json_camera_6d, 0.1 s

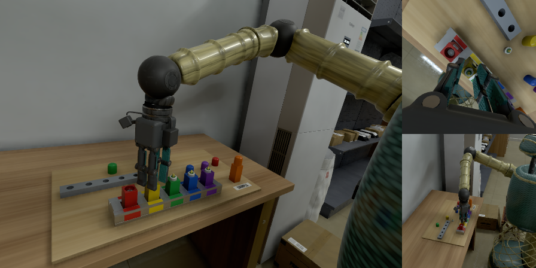R -115 102 487, -13 94 31, 42 -22 88, 30. Camera 355, 13 -94 -30
{"arm": {"position": [-0.115, 0.102, 0.487], "rotation": [-0.896, -0.245, 0.369, 0.423, -0.225, 0.878], "gripper": 0.030}}

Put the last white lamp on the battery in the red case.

{"arm": {"position": [-0.115, 0.102, 0.487], "rotation": [-0.896, -0.245, 0.370, 0.423, -0.225, 0.878], "gripper": 0.030}}
